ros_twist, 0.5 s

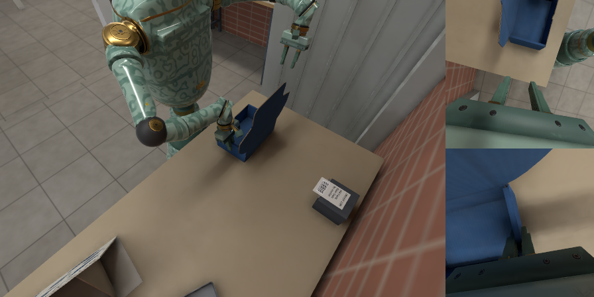R 404 -132 53, 21 -2 -98, -8 -100 0, 9. L 449 251 271, -2 -26 -97, -100 6 1, 39. Base. Camera 711 -617 836, -34 47 -81, 82 57 -2

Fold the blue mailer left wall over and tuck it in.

right_twist: {linear: {x: 0.000, y: 0.000, z: 0.000}, angular: {x: 0.00, y: 0.00, z: 0.00}}
right_gripper: {position: 0.000}
left_twist: {linear: {x: 0.000, y: 0.000, z: 0.000}, angular: {x: 0.00, y: 0.00, z: 0.00}}
left_gripper: {position: 0.039}
cmd_vel: {linear: {x: 0.019, y: -0.171}, angular: {z: 0.558}}
